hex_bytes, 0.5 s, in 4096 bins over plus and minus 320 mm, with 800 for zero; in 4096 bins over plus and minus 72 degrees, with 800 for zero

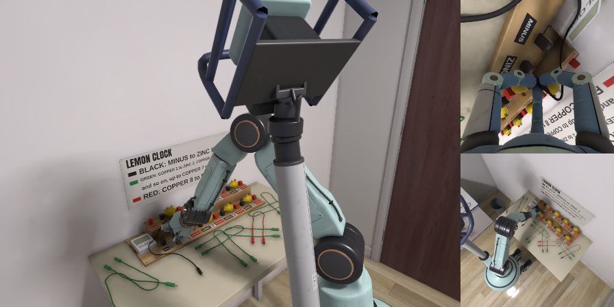R -249 640 911, -49 66 57, -49 -75 46, 8, tips 0 -11 130, 12 6 132, -11 7 132. Base. Camera 697, -1 34 94, 100 4 0

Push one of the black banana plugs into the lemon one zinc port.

8108297B1800800800FFF8007F180B80680A80A7EC806811800800800
